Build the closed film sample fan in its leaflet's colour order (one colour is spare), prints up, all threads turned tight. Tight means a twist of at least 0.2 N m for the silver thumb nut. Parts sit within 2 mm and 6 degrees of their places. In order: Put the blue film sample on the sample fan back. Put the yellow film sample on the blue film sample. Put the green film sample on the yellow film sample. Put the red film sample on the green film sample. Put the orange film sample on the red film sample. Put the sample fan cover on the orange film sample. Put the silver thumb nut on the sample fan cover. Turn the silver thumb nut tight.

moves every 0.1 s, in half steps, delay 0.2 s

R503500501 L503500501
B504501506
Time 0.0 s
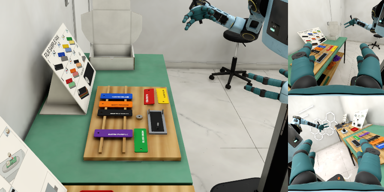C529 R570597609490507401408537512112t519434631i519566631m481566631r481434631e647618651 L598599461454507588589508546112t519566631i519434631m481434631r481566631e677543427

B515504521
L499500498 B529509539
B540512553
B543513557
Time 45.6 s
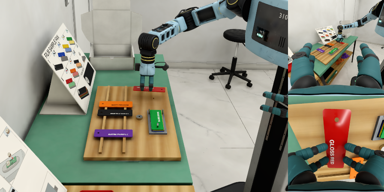C529 R512664559499600495478494403032t519476609i519525610m481524610r481475610e560603622 L599599436437507577577508563112t519566631i519434631m481434631r481566631e684543419

R508498353504642495500
R511498342503638496500
R511498342503622496500
R511496351501604497500
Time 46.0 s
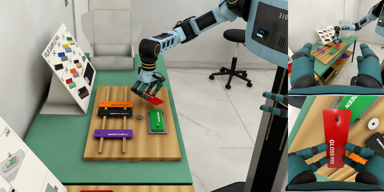C529 R513664542499600498422498438032t519476609i519525610m481524610r481475610e557610609 L599599436437507577577507563112t519566631i519434631m481434631r481566631e684543419

R509496377500576500500
R508498409500552500500
R506498447
R504498478498514501500
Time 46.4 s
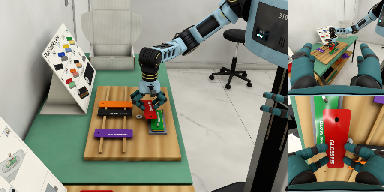C529 R514663518500600500401500490032t519476609i519525610m481524610r481475610e555616582 L599599436437507577577507563112t519566631i519434631m481434631r481566631e684543419

R502500495
R501500502
hold
hold
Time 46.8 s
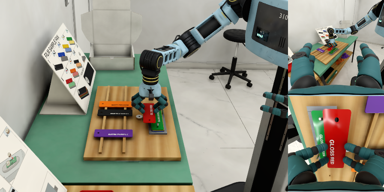C529 R514663514500600500400500496032t519476609i519525610m481524610r481475610e555616579 L599599436437507577577507563112t519566631i519434631m481434631r481566631e684543419

R508498502
R517500502e499500507
R530502502
R538504503500498500500
R539504502
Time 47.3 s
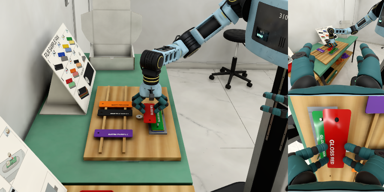C529 R516664514500600500400500496032t519476609i519525610m481524610r481475610e555616580 L599599436437507577577507563112t519566631i519434631m481434631r481566631e684543419

R535506502
R524508503
R513508502
R505510502
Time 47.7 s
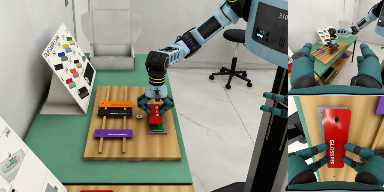C529 R521664514499600500400499495032t519476609i519525610m481524610r481475610e557618582 L599599436437507577577507563112t519566631i519434631m481434631r481566631e684543419

R501514502
R501516502
R501516502
R502514504
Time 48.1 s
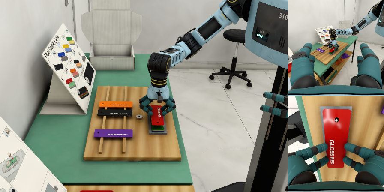C529 R522666514500600500400500495032t519476609i519525610m481524610r481475610e558619582 L599599436437507577577507563112t519566631i519434631m481434631r481566631e684543419

R502512504
hold
hold
hold
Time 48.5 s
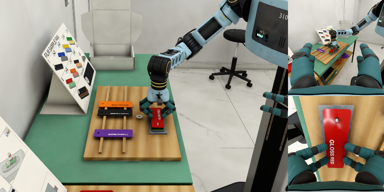C529 R522669514500600500400500495032t519476609i519525610m481524610r481475610e558619582 L599599436437507577577507563112t519566631i519434631m481434631r481566631e684543419

hold
R501502502t500508496i500489495m500488494r500511495
R501504502t500499500i500499500m500499500r500499500
R501506502t500498500i500501501m500502500r500499501
R501506502t500497501i500503502m500503501r500498502
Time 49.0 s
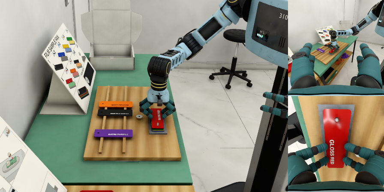C529 R522669514500600500400500495033t519476609i519525610m481524610r481475610e558619582 L599599436437507577577507563112t519566631i519434631m481434631r481566631e684543419

R501502502t500494505i500508506m500507505r500492506
Ri500505504r500496504
Rr500496503
R499498503
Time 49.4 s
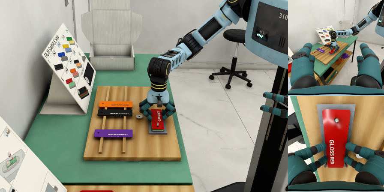C529 R522670514500600500400500495043t519471613i519530614m481529613r481470614e558619582 L599599436437507577577507563112t519566631i519434631m481434631r481566631e684543419

hold
Rr500500499
R502498504
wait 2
R499490503498500501500
R497480504497504499500t500502499i500499500m500499499r500501500
R489468508493514499500t500504499i500494498m500494498r500506498
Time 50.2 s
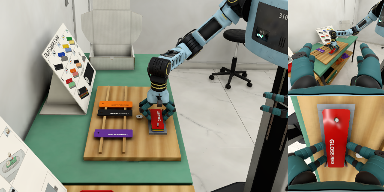C529 R522670514500600500400500495045t519469614i519530614m481531615r481470614e558619582 L599599436437507577577507563112t519566631i519434631m481434631r481566631e684543419

R478462514487526500500t500503497i500497497m500497497r500502498
R462466522479542502500t500505498i500492497m500492497r500508497
R448474530472556503500t500499500i500501500m500501500r500499500
R435484539468570508500t500499500i500502500m500501500r500499500
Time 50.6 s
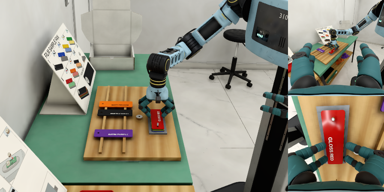C529 R520665515499600495400500503038t519473612i519527612m481527613r481473612e558619585 L599599436437507577577507563112t519566631i519434631m481434631r481566631e684543419

R425488547465578512500i500503500r500497500
R420490554464584517500
R419492557464584522500
R419492557467586527500
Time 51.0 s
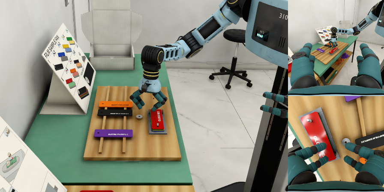C529 R510662520491598480408500539039t519472612i519527612m481527612r481473612e561621592 L599599436437507577577507563112t519566631i519434631m481434631r481566631e684543419

R420492558470586529500
R422492557472586533500e537520528
R426494557476584536500
R433494554481582537500
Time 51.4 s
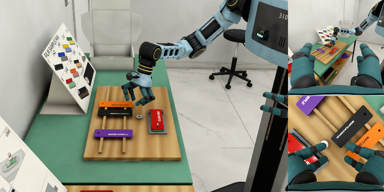C529 R497661528468591473435500576039t519472612i519527612m481527612r481473612e567625598 L599599436437507577577507563112t519566631i519434631m481434631r481566631e684543419

R440496550487580539500
R452500541491570534500
R463504533495558530500
R476508522498540522500
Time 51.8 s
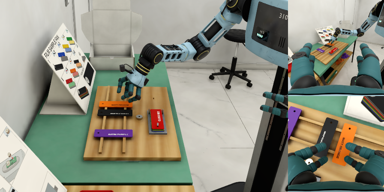C529 R485660537442580484474500597039t519472612i519527612m481527612r481473612e572628597 L599599436437507577577507563112t519566631i519434631m481434631r481566631e684543419

R487508514499526514500
R493506508500514509500
hold
hold
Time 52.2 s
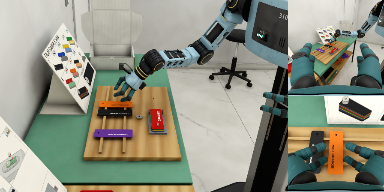C529 R481661540431573497496501600039t519472612i519527612m481527612r481473612e575630594 L599599436437507577577507563112t519566631i519434631m481434631r481566631e684543419

hold
hold
R497506499
R492512498500498500500
R485522497
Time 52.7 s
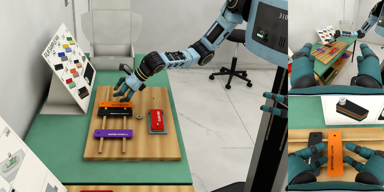C529 R480661541430572498498500600039t519472612i519527612m481527612r481473612e575630594 L599599436437507577577507563112t519566631i519434631m481434631r481566631e684543419

R478530498
R479530500
R482526500t500503497i500497497m500497497r500503498
R488518502t500508497i500493497m500493497
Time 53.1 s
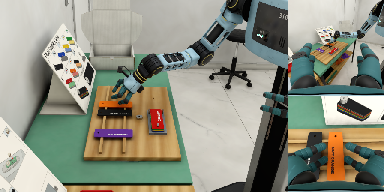C529 R478665540430572498497500600039t519472612i519527612m481527612r481473612e574630591 L599599436437507577577507563112t519566631i519434631m481434631r481566631e684543419

R492512502t500503498i500497498r500503498
Rt500503499i500497499m500498499r500503499
Rt500501499i500498499m500497498r500501499
Rt500505497i500493496m500492496r500507497
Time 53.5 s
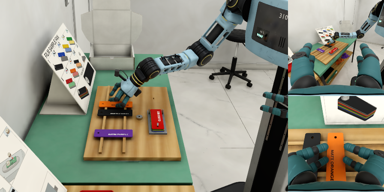C529 R476668540430572498497500600029t519478609i519523610m481523610r481475610e573630591 L599599436437507577577507563112t519566631i519434631m481434631r481566631e684543419

Rt500509495i500487492m500486491r500513493
Rt500510494i500485490m500482488r500518490
Rt500506496i500490494m500483489r500516491
R501500502t500495503i500508506m500496500r500506500
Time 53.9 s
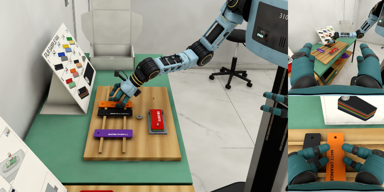C529 R476668540430572498497500600015t518483607i519515605m481523609r481475610e573630590 L599599436437507577577507563112t519566631i519434631m481434631r481566631e684543419

R501490502500498500500t500494503r500507499e493496508
R504476498500494500500m500495499r500508499
R510458493500484500500m500494498r500508498
R522444482500470500500m500492497r500508497
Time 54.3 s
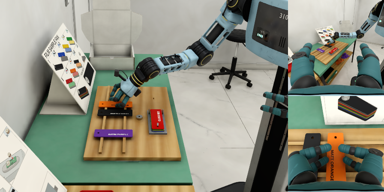C529 R476667540431572497496500600020t519481609i519517607m481524611r481476611e572629591 L599599436437507577577507563112t519566631i519434631m481434631r481566631e684543419

R539448470500452500500r500509496
R550460458500436500500m500491496
R562478447500422500500m500490495r500510495e499480566
R572490439500414500500m500489495e493474567
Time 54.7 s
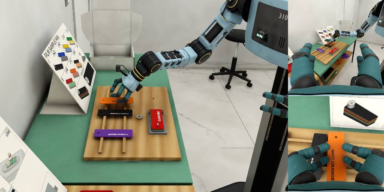C529 R478661537431572489484500599023t519480609i519520609m481525611r481476611e572629595 L599599436437507577577507563112t519566631i519434631m481434631r481566631e684543419

R579496435500410500500m500488494r500511494e487468561
R582498433497408499500r500512493
R584498433497408499500m500487493
R583498435497406499500m500486492r500513492
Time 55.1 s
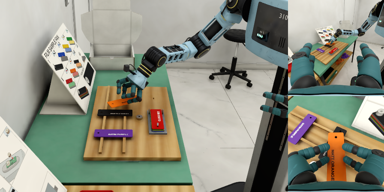C529 R490658526444572459440499580024t519480609i519520609m481525611r481476611e571624607 L599599436437507577577507563112t519566631i519434631m481434631r481566631e684543419

R582498436497406499500m500485492
R581498439497408499500m500485491r500514491
R573498445497416499500m500484490
R562496455497426499500m500483490r500515490
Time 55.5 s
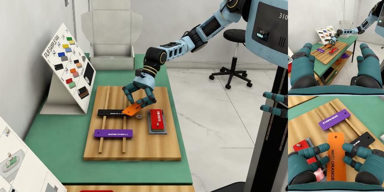C529 R503658515470572437409499542024t519480609i519520609m481524611r481476611e567620609 L599599436437507577577507563112t519566631i519434631m481434631r481566631e684543419

R547496468499442498500m500483489r500516489
R533496478499458498500m500482488
Rr500517488
Rm500481487
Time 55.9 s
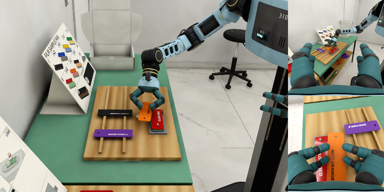C529 R513658508496572431400500505024t519480609i519520609m481524611r481476611e563618606 L599599436437507577577507563112t519566631i519434631m481434631r481566631e684543419

Rm500481486r500518487
R503498501500498500500m500480486r500518486
Rm500480485r500519486
Rm500479485r500520485
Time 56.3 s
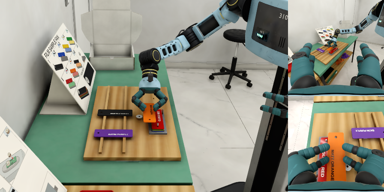C529 R515658507502572430400500498024t519480609i519520609m481524611r481476611e562618605 L599599436437507577577507563112t519566631i519434631m481434631r481566631e684543419

R504500503m500479484r500520485
R509500504m500478484r500521484
R518500504m500478483
R530502505503500501500m500477482r500522483
R539506504r500522482
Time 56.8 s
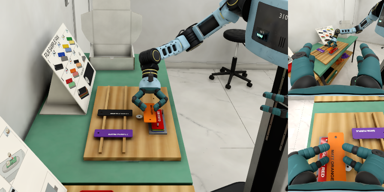C529 R515658507502572431400500497024t519480609i519520609m481524611r481476611e563618605 L599599436437507577577507563112t519566631i519434631m481434631r481566631e684543419

R539510504503500501500m500476481
R533512503503500501500r500523481
R522512504m500476480
R513510502m500475479r500524480
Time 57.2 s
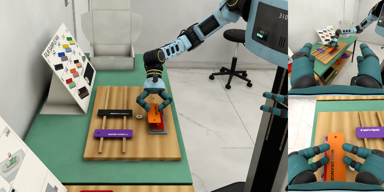C529 R520659507501573431400500498024t519480609i519520609m481524611r481476611e564619607 L599599436437507577577507563112t519566631i519434631m481434631r481566631e684543419

R505512502
R503516501r500525480
R501518502m500474479r500525479
R502520504
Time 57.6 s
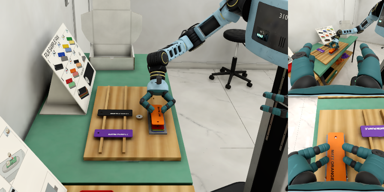C529 R522661507501573432400499498024t519480609i519520609m481524611r481476611e565619608 L599599436437507577577507563112t519566631i519434631m481434631r481566631e684543419

R502516504m500473478r500526479
R501512502
R501506502
Rr500527478
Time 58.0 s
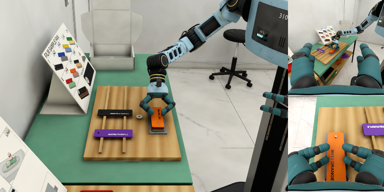C529 R522664507501573432400500498024t519480609i519520609m481524611r481476611e566620607 L599599436437507577577507563112t519566631i519434631m481434631r481566631e684543419

hold
R501500502
Rr500528477
hold
Rt500493502i500507502m500476482r500524482
Rt500483510i500517510m500481496r500519496
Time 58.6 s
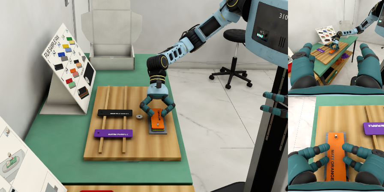C529 R522665507501573432400500498024t519480609i519520609m481524611r481476611e566620607 L599599436437507577577507563112t519566631i519434631m481434631r481566631e684543419

R501500502m500482499r500518499
Ri500511507m500484500r500516500
Rm500487500r500514500
Rm500489499r500511499
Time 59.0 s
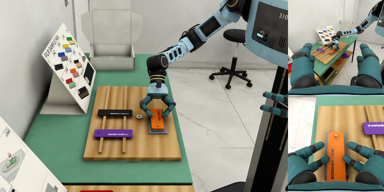C529 R522664508501573432400499498053t519465618i519534618m481524615r481476615e566620607 L599599436437507577577508563112t519566631i519434631m481434631r481566631e684543419

Rm500491499r500509499
Rm500494499r500506500
Rm500497499r500504500
Rm500499500r500501500
Rm500502500r500498501
Rm500504501r500496501
